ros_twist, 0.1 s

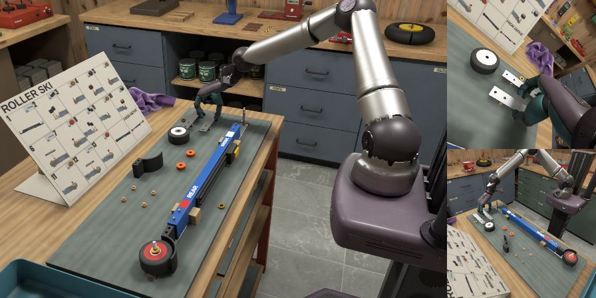R 602 -289 53, 0 0 -100, 100 1 0, 35, tips 15 22 124, 24 72 125, 6 71 125, -10 40 66, -22 39 60. Base. Camera 176 784 676, 27 -79 -55, -94 -33 1

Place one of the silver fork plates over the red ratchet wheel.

twist: {linear: {x: 0.004, y: 0.006, z: -0.057}, angular: {x: 0.00, y: 0.00, z: 0.00}}
gripper: {position: 0.035}
thumb: {thumb_x: 0.000, thumb_y: 0.000, thumb_z: 0.000}
index: {index_x: 0.000, index_y: 0.000, index_z: 0.000}
middle: {middle_x: 0.000, middle_y: 0.000, middle_z: 0.000}
ring: {ring_x: 0.000, ring_y: 0.000, ring_z: 0.000}
little: {little_x: 0.000, little_y: 0.000, little_z: 0.000}
cmd_vel: {linear: {x: 0.000, y: 0.000}, angular: {z: 0.00}}
